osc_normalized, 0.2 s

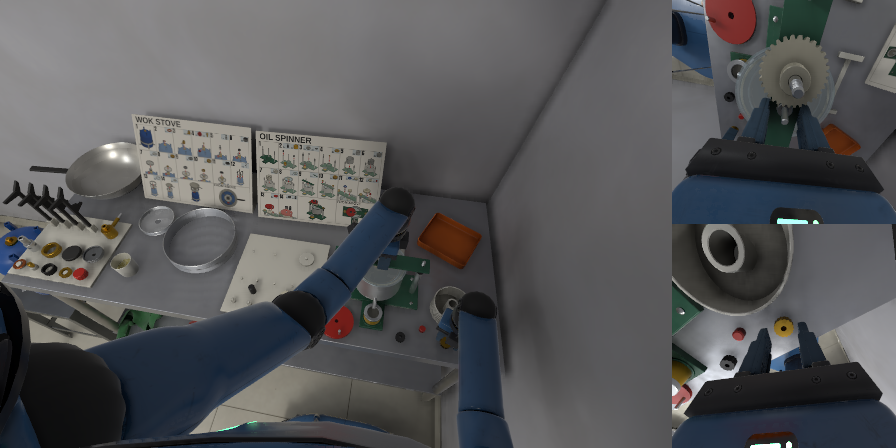R 421 -242 39, 0 0 -100, -38 -92 0, 39. L 560 -37 182, -1 0 -100, 100 0 -1, 40. Base. Camera 102 13 951, 58 10 -81, 17 -98 0

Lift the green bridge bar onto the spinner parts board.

[0.000, 0.000, 0.000, 0.000, 0.000, 0.000, 0.17, 0.001, 0.000, 0.069, 0.000, 0.000, 0.000, 0.37, 0.000, 0.000, 0.000]
